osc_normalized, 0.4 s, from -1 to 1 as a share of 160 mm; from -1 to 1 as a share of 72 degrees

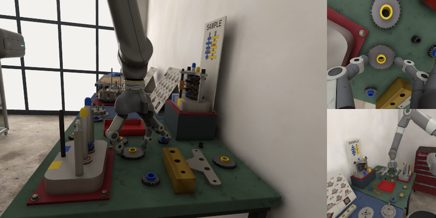R 492 -165 34, 2 1 -100, 95 30 2, 63, tips 0 -44 176, 30 125 157, 0 42 178, -30 121 160. Base. Camera 356 -711 300, 37 89 -25, 93 -37 8

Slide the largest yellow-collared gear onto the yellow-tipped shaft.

[0.001, -0.001, -0.021, 0.000, 0.000, 0.000, 0.45, 0.000, 0.029, 0.000, 0.000, 0.000, 0.000, 0.000, -0.006, 0.007, 0.000, 0.000, 0.000, 0.000, 0.000, 0.000]
